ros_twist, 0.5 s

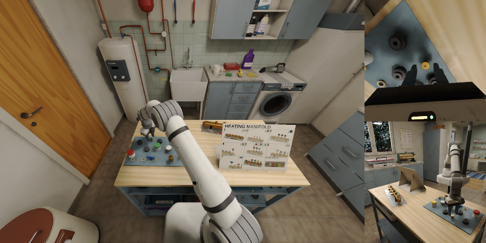R 605 388 51, 0 0 -100, 86 -50 0, 40. Base. Head 0 42. Camera 7 150 753, 74 0 -67, 0 -100 0

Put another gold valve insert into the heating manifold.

twist: {linear: {x: 0.000, y: 0.000, z: -0.021}, angular: {x: 0.00, y: 0.00, z: 0.00}}
gripper: {position: 0.000}
cmd_vel: {linear: {x: 0.000, y: 0.000}, angular: {z: 0.000}}
head: {pan: 0.00, tilt: 0.00}
